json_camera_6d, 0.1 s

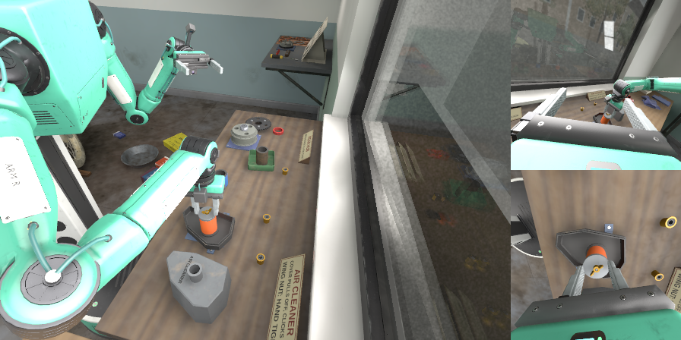R -143 117 755, -3 77 64, 100 6 -3, 46. L -169 -327 845, 57 59 -57, -80 24 -54, 110. Camera 1414, 2 -77 -64
{"right": {"position": [-0.143, 0.117, 0.755], "rotation": [0.060, -0.638, 0.768, 0.998, 0.064, -0.025], "gripper": 0.046}, "left": {"position": [-0.169, -0.327, 0.845], "rotation": [0.182, -0.768, -0.614, -0.804, 0.243, -0.542], "gripper": 0.110}}

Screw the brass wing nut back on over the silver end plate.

{"right": {"position": [-0.143, 0.116, 0.755], "rotation": [-0.344, -0.610, 0.714, 0.938, -0.195, 0.285], "gripper": 0.045}, "left": {"position": [-0.169, -0.327, 0.845], "rotation": [0.182, -0.769, -0.613, -0.804, 0.243, -0.542], "gripper": 0.110}}
